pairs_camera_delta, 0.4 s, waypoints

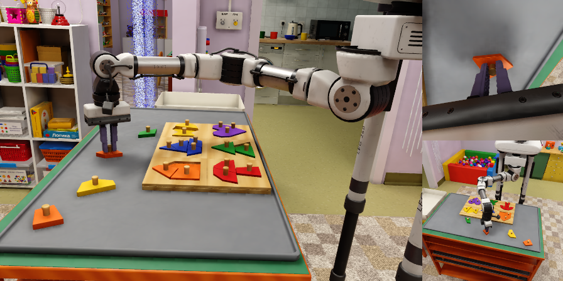R -280 18 960, -5 94 34, -86 14 -49, 13. Base. Camera 388, 4 -94 -34

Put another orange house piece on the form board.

position x=+10 y=-28 z=-14 rotation rx=-0.6 ry=+13.9 rz=+5.0 grip=-13 | base forward=+0 left=+0 turn_left=+0.0
